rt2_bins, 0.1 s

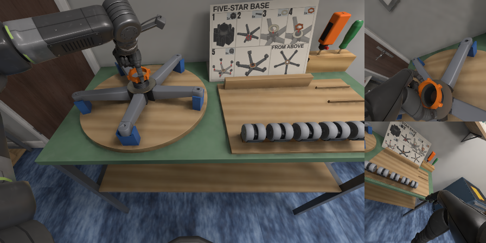R 328 -361 254, 0 0 -100, 100 0 0, 96, tips 15 -12 123, 21 106 124, 4 106 125, -13 107 122, -28 104 102. L 575 392 130, 0 0 -100, -64 -77 0, 48, tips 15 -3 124, 15 -87 122, 6 -45 63, -10 -43 56, -22 -42 51. Base. Head 22 39. Camera 161 31 430, 60 29 -74, 36 -93 -7

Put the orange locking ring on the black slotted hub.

0 128 128 128 128 128 128 0 128 128 128 128 128 128 128 128 128 128 128 128 128 128 128 128 128 124 126 130 128 168 128 128 128 128 128 128 128 128 128 128 128 128 128 128 128 128 128 128 128 128
